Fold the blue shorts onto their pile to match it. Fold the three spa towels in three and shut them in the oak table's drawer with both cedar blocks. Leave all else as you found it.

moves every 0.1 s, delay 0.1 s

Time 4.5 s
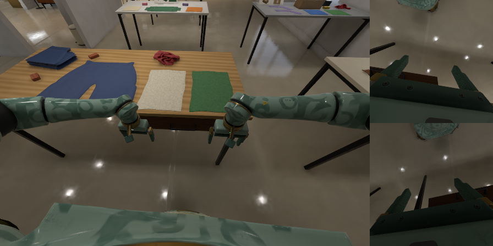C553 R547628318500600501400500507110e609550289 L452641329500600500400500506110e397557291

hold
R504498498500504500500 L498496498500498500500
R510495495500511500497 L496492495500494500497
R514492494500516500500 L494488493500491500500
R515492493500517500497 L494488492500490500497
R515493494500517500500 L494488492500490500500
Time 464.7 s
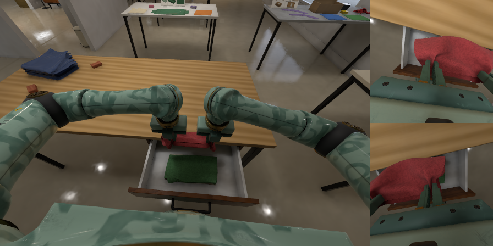C553 R530614312501600508600499494008e598572288 L493614314500600509600500495008e421563303

hold
hold
R500500500500500500500 L500500500500500500500
hold
L500499499
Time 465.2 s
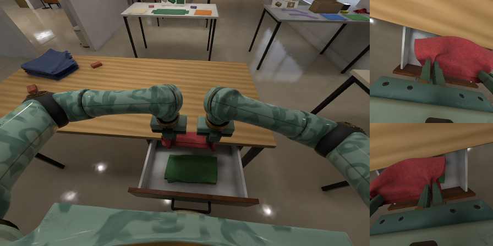C553 R530614312501600508600499494008e598572288 L493614314500600509600500495008e421563303

hold
R500499499
hold
hold
hold
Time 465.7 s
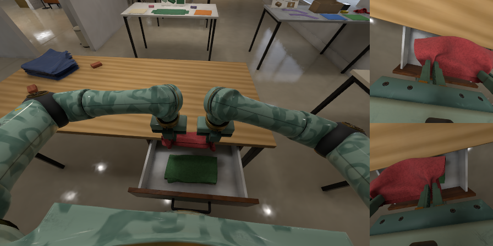C553 R530614312501600508600499494008e598572288 L493614314500600509600500495008e421563303

R502509497 L501509497
R503518494 L502518495
R503522493499500500500 L503522493499501500500
R503522492 L503522493
R503523493 L502523493
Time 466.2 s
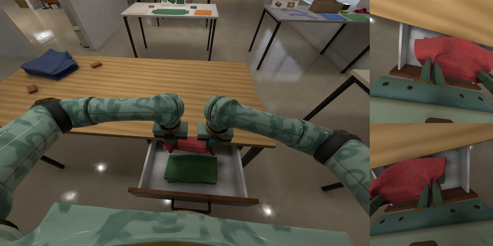C553 R531623310501600508600499494008e599578284 L494623312500600508600500495008e422569301

R503523494499500501500 L502523494
R503524495 L502524495499501500500
R502525496 L502525496
R501525497e497517486 L501525498
R501525498e497517487 L500525498501500500500
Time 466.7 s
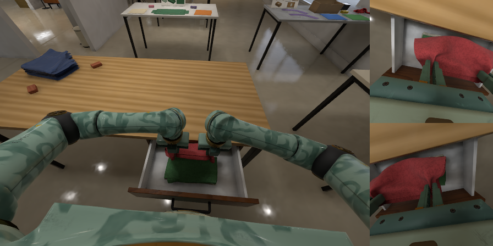C553 R532636308500600506600500494008e599586278 L495636310500600506600500494008e423577297

R501526498 L501526498
R501526499 L501526498
R501524499 L501524498
R501521497501500500500 L500522497
R500518495 L500519496
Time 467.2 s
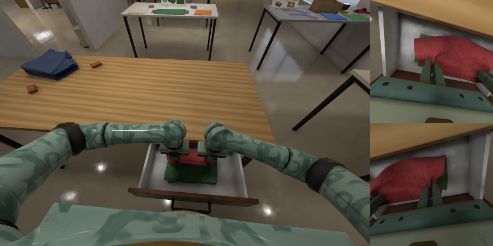C553 R532649307500600507600500494008e598592272 L495649309500600507600500494008e425584293

R500515494 L500516494
R500512493 L499512493
R500510493 L499510492
R499510492 L499510492
R500510492 L500510493
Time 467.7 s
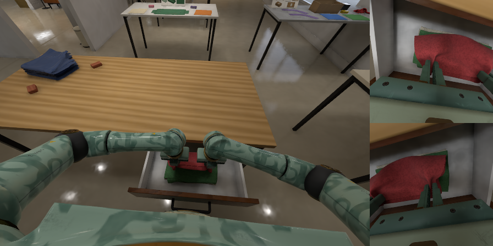C553 R532656304500600507600500494008e597595269 L495656306500600507600500494008e425587291

R500509493 L500509493
R500509493 L499509493
R500509493 L499508492
R499508493 L499508493e499507492
R500508493 L499508493
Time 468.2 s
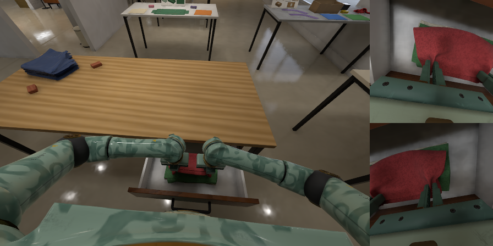C553 R532661300500600507600500494008e597597267 L495661302500600507600500494008e425590288

R500507493 L499508494
R500507493 L500508493
R500507494 L500507494
R500508494 L499507494
R499507494 L499507494
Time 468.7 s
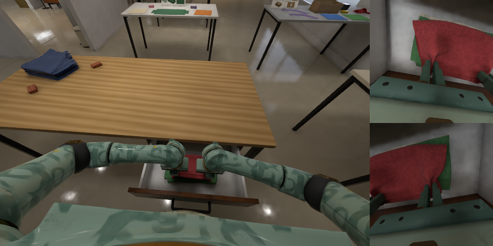C553 R532666297500600507600500494008e597599264 L495666299500600507600500494008e425593285

R499504496 L499504496
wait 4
R501499500
hold
hold
hold
R500502499 L500502499
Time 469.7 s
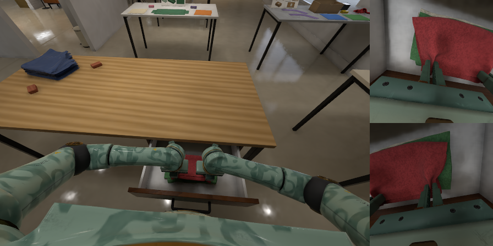C553 R532667296500600507600500494008e597599263 L495667298500600507600500494008e425594284

R500504498 L499504499
R499505498 L499505499
R499505498 L498506499
R499505498 L499506498
R500505499 L499505498
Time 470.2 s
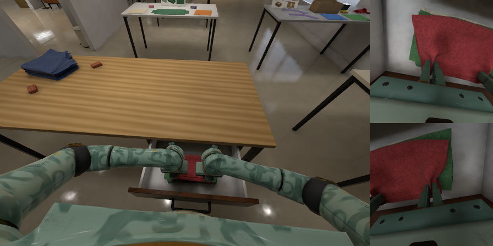C553 R531669295500600507600500494008e596600263 L494669298500600507600500494008e426595283

R501506499 L500505499
R501507499 L501506499
R501507498 L501507499
R502505498 L501506499
R502503499
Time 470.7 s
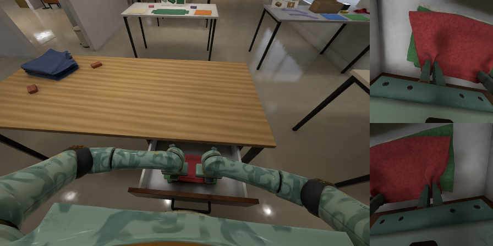C553 R532673295500600507600500494008e596601262 L495673297500600507600500494008e427596282

R501501500 L500501500
hold
hold
hold
R500502500 L500502499
R500504501 L500504500500501499500
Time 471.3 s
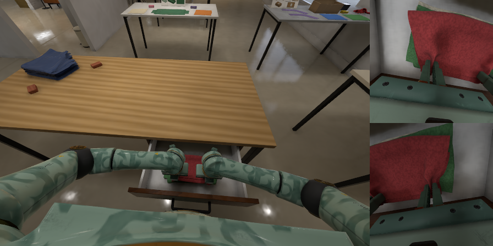C553 R532674295500600507600500494008e596601262 L495674297500600507600500494008e427596282

R500505501 L499505500
R500505501 L499504500
hold
L500501500
hold
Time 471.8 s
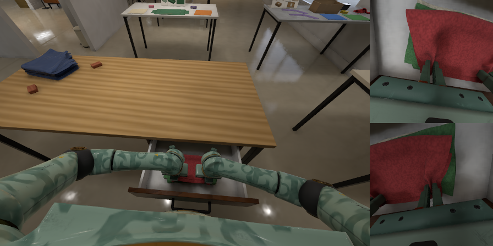C553 R532675295500600507600500494008e595601262 L495675297501600507600499494008e427597282

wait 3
R500501499
L499501500
R500501500 L499502500
R500501500
hold
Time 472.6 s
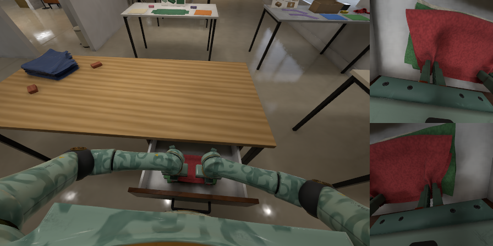C553 R532676295500600507600500494008e595602261 L495676297501600507600499494008e427597281

R501501499 L500501500
hold
R500501500
R500502500 L500501500
hold
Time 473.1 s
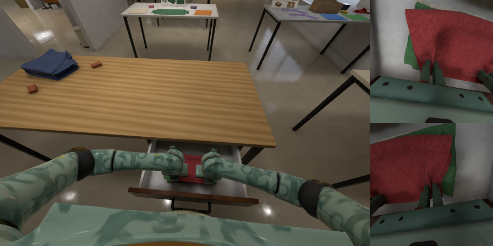C553 R532676295500600507600500494008e595602261 L495676297501600507600499494008e427597281

L500501499
hold
R500501500 L500501500
R500502500
L500501500
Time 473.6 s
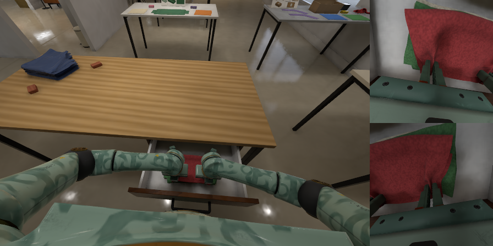C553 R532677295500600507600500494008e594602261 L495677297501600507600499494008e428597281

hold
R500500499499500500500 L499501500
hold
L500501500
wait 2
R500501500
L499501500
R500502500 L499502500
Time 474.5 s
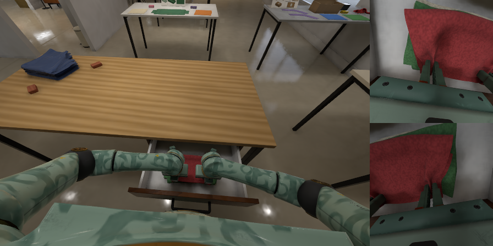C553 R532677295500600506600500494008e594602262 L495677297501600507600499494008e428597281

hold
R500501499 L500501500
hold
hold
R500502500 L499502500
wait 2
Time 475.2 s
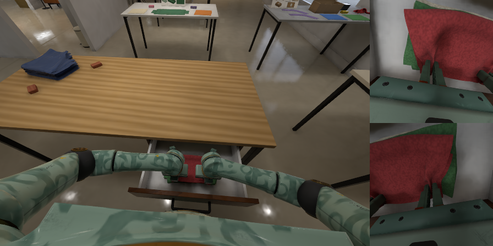C553 R532677295500600506600500494008e594602262 L495677297501600507600499493008e428597281

hold
R501501499500500500510 L499501500500500500510
R502501499500500500504 L499501500500500500504
R502501499500500500505 L498501500500500500497
L498501501500500500503
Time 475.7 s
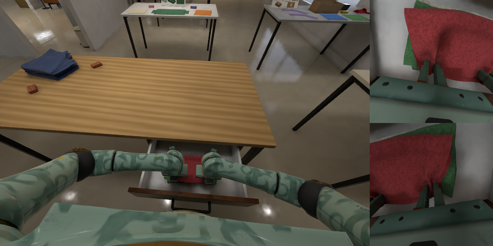C553 R532677295500600507600500494016e595602261 L494678297501600507600499493014e427597281

R502501500500500500505 L498501501500500501506
R503501500 L497501501
R502501500500500499504 L497502500500500500505
R503502499 L497502500
R502502499500500500505 L497502501500500500504
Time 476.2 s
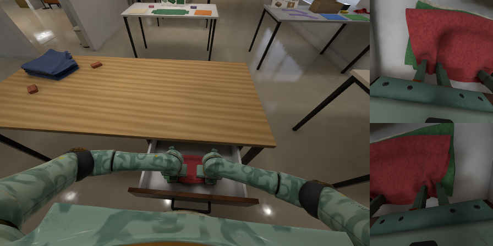C553 R533677295501600507600500494024e595602261 L494678297502600507600499493025e427597281

R503502500 L497502501
R502501500500500500504 L497502501500500501505
R502502500
R502502499500500499505 L497502500500499500505
L496502501
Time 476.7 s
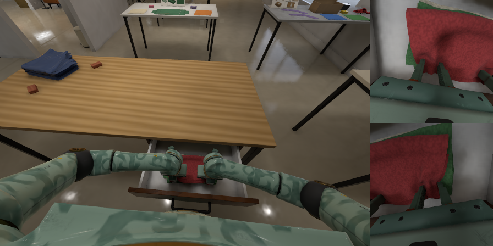C553 R534678295500600507600500494037e596601261 L493678297501600507600499493037e426597281

R502501499499500500504 L496502501500500500504
R502502500
R502502500500500500505 L497502500500500501505
R502502500 L496502500
R502502499500500500505 L497502501500500500505
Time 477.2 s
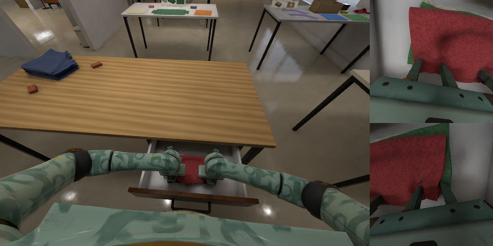C553 R535678295500600507600500494046e597601261 L492678297501600507600499494045e425597281

L497502501
R501501500
hold
hold
R501494500
R501489500500499499500
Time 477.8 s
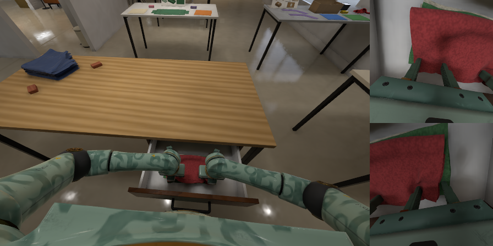C553 R535678295500600507600501494051e598601261 L491678297502600507600499493050e425597281

R501488500
R500488500500500499481
R498491500
R498495500500500500490
R498498500500500500490
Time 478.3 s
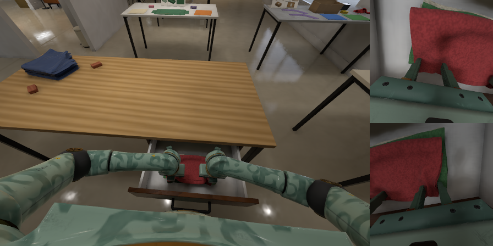C553 R535672295501600507600499494022e599600261 L491678297502600507600499493050e425597281

R498501499500500500490
R498504499
R499505499
R499507499
R500508499
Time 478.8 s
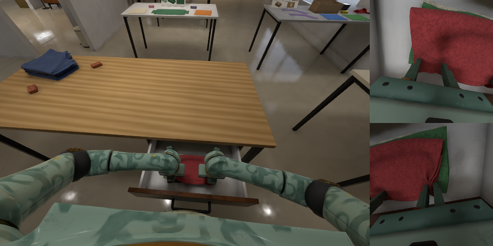C553 R535673295501600507600500494012e598600261 L491678297502600507600499493050e425597281

R500508500
R500508500
hold
hold
hold
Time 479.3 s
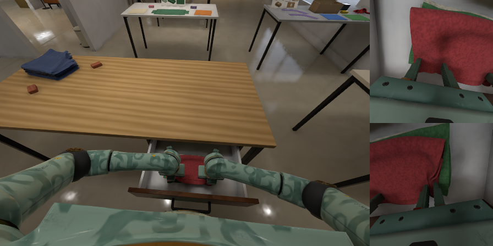C553 R535677295501600507600500494012e597601261 L491678297502600507600499493050e425597281

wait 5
R501501499
R503501499
R504501500
R505501500
R506501500
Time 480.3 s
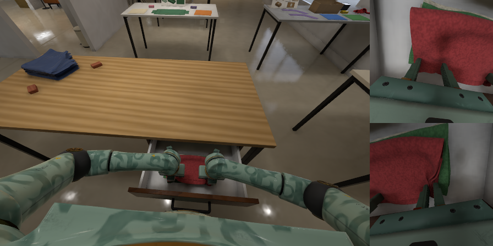C553 R536677295501600507600500494012e598601261 L491678297502600507600499493050e425597281

R506501500
R506501500
R506501500
R506501500
R506502500
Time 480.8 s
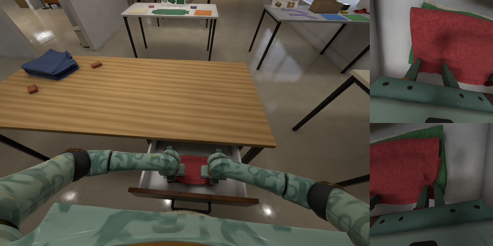C553 R538677295500600507600500494013e599600260 L491678297502600507600499493050e425597281

R507502500
R508501500
R509501500
R509502500
R508502500500500498496
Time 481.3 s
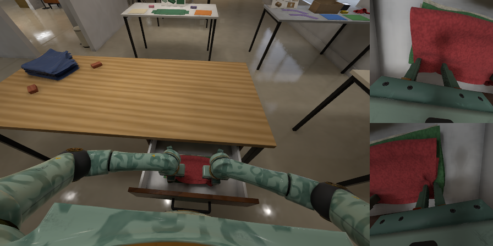C553 R540677295499600507600501494014e601600259 L492678297502600507600498493050e425597281

R506501500500500498509
hold
L497502500
R505502500
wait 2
R507500500500500498511
R509499500500500498522
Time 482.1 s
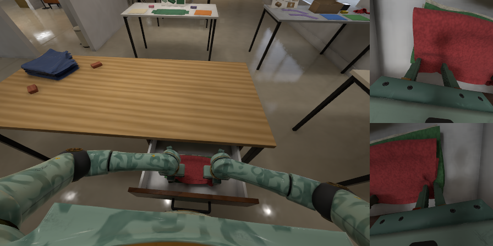C553 R540677295500600507600501494015e602599259 L492678297502600507600498493051e425597281

R508498500
R506495500
R506492500
R506489501500501499504
R506487502
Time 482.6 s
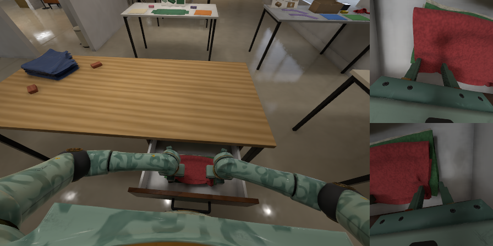C553 R544674294501600507600499494041e605597259 L491678297502600507600499493050e424597281

R506486502
R510486501
R514487500
R516487500
R517487500
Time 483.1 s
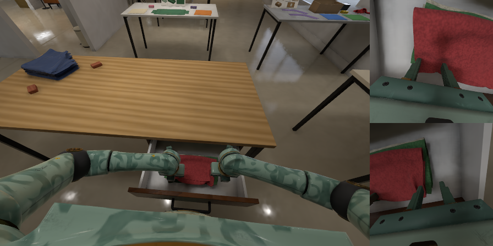C553 R549667295502600507600499494040e611593259 L491678297502600507600499493050e424597281

R518487500
R517489500
R511493500
hold
hold
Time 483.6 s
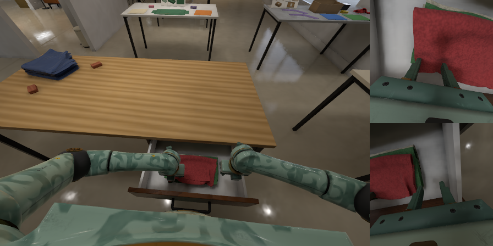C553 R557662295502600507600499494040e617589257 L491678297502600507600499493050e424597281

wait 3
R499500500
hold
hold
R500500500
hold
R499501500
R493505497499500500500
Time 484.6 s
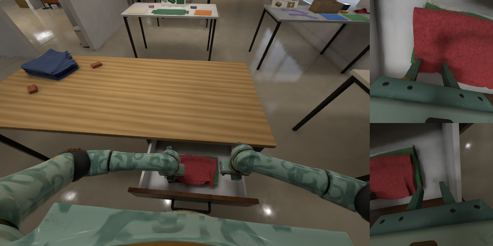C553 R557662295502600507600499494040e617589257 L491678297502600507600499493050e424597281

R487509494
R484511493499499501500
R484512493
R486511494
R488511495
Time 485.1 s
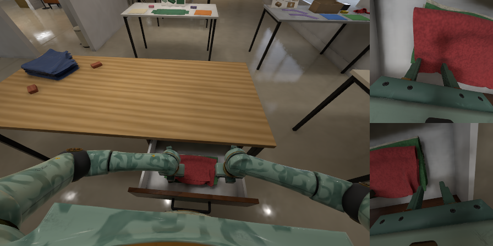C553 R550667292501600505600500495040e611594258 L491678297502600507600499493050e424597281

R490510496499500501500
R493510496
R496509498500500500500
R498508499
R500508499
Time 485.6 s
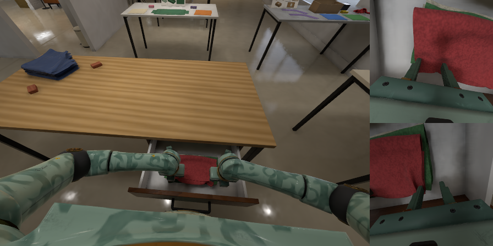C553 R546672291500600505600500495040e608596257 L491678297502600507600499493050e424597281

R500508499
R500508500
R499507500
hold
R500502500
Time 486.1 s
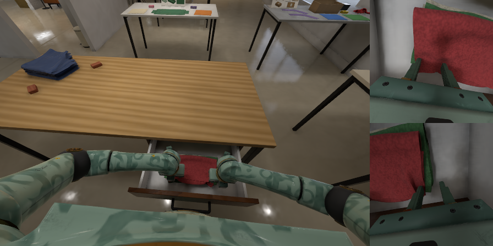C553 R546676291500600505600500494040e607598257 L491678297502600507600499493050e424597281

R500501500
hold
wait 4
R500501500
R501501500
R503500500
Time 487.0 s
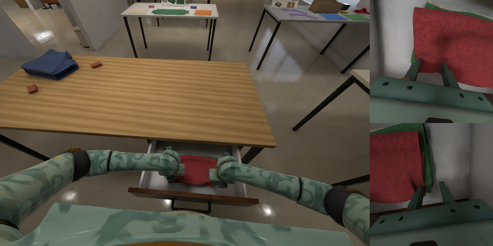C553 R546677291500600505600500494040e607598257 L491678297502600507600499493050e424597281

R504500501
R504501501
R504501501
R504500501
R504500501
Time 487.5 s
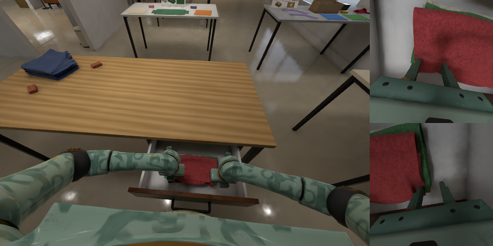C553 R548677291500600505600500495041e608597256 L491678297502600507600499493050e424597281

R504501501
R504501501
R504500501
R504500501
R504501501
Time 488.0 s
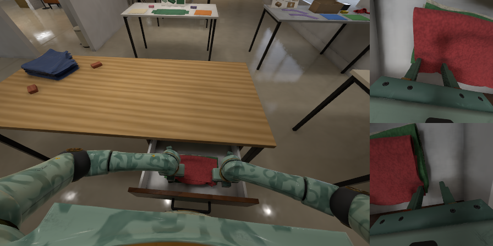C553 R550677291500600505600500494041e609596256 L491678297502600507600499493050e424597281

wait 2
R500500500
hold
R500499500 L499501500
R500494500 L499496500
R500489500 L499490500
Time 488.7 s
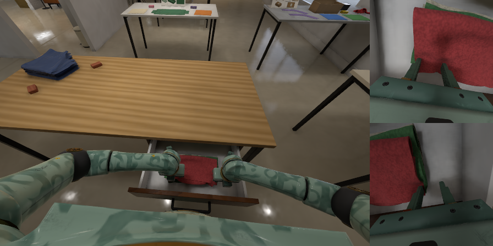C553 R551677292500600505600500494041e610596256 L491678297502600507600499493050e424597281

R500487500 L499488501
R500486500 L500486500
R501485501 L500485500
R501483501500501500505 L501482501500499500503
R502480502500506501500 L501479502500496500500
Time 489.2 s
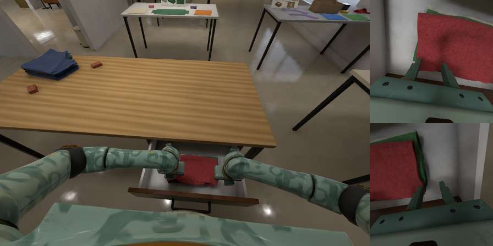C553 R551669292500600505600500494046e613593257 L491669297501600507600499494050e422594283

R503476503500511502504 L501476503500493500505
R504473504500514502500 L501473504499492500500
R505472505499515502505 L501471504499492500507
R505472505499514502500 L501471504499491500500
R505472505500514502505 L501471505500491501503
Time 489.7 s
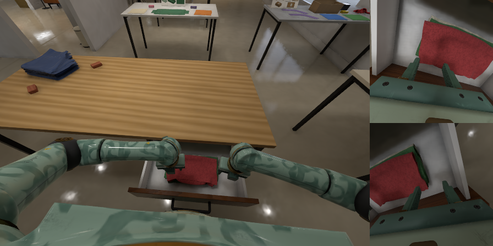C553 R554654294497600505595504470055e618588258 L492655300501600506600498509057e420589287

R506474505500514502500 L501474505500491501500
R508476505499515502503 L503476505499491500500
R510480506499516502500 L504480506499491500500
R513485507500517503500 L505485506499490500505
R516489508500517503500 L507489506499489500500
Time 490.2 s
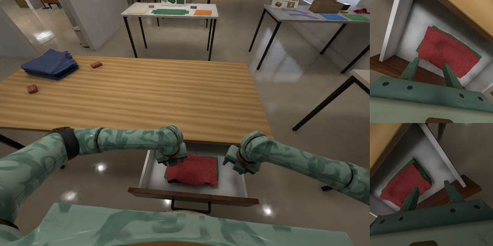C553 R558643297495600506582508444063e624581257 L493643303500600506597499526065e422584292

R517491508500517503505 L507491507500489500500
R517492508499517502500 L507492507500490500500
R517492508499517502500 L507493507499490500505
R517492508500517503500 L507493507500490500500
R518491508500517503505 L507492507500489500500
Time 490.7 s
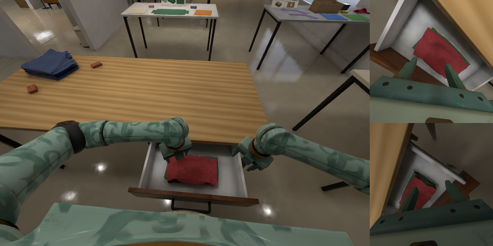C553 R567638302492599507563511423068e628577255 L497639306499600505590499543070e425582295

R518491507500517502500 L508492507500489499500
R517492508500518502500 L508492507499490499505
R517492508500518503500 L507492506499490500500
R517491508500517503505 L507492507500489500500
R517492507500517503500 L507492507500490500500
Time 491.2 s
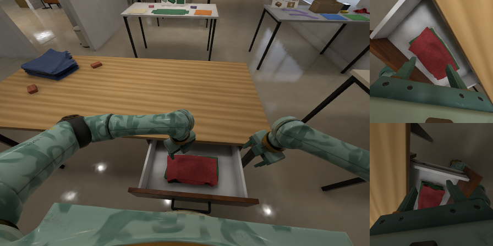C553 R576634306490599510533513407078e633571251 L501635310499600504580498560075e430579298

R518492508500517502500 L506493507500490500505
R518492508500517502500 L507492507500489500500
R517491508500517503505 L507492507500489499500
R517491508500517503500 L507492506499490499500
R518492508500517502500 L508492506499490500505
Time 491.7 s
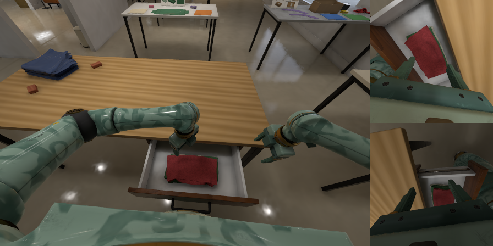C553 R586629311488598514498514401083e637565247 L505631314499600504565498576080e434576301

R519492509500517502500 L508493507500490500500e510497503
R520493511500517503504 L509494507500489500500e509498502
R521494513500517503500 L511495507500489500500
R522496514500517502500 L512496507500490500503
R524497516500517502500 L513497507500490499500
